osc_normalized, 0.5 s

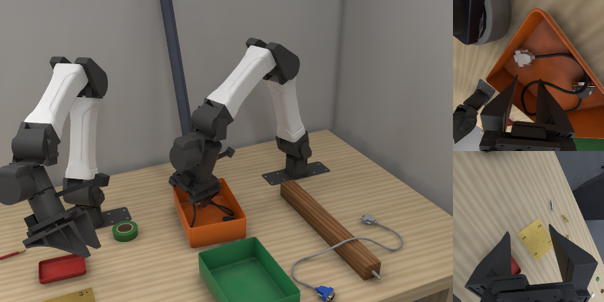R 314 -327 111, 52 23 -82, 83 -36 42, 75. L 137 -29 44, -22 -26 -94, 86 39 -31, 40. Camera 1200 -385 759, -82 34 -46, 39 92 -2

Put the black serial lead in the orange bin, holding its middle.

[0.000, 0.000, 0.000, 0.000, 0.000, 0.000, -1.00, 0.088, 0.139, 0.653, -0.141, -0.045, 0.036, -0.28]
